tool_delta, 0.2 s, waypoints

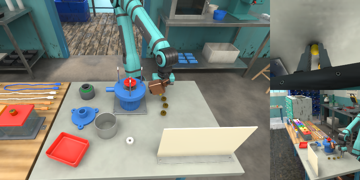R 157 568 620, 0 100 0, 100 0 4, 17. Camera 582, 1 66 75, 100 -2 0

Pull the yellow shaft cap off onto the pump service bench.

R500500500500501500512
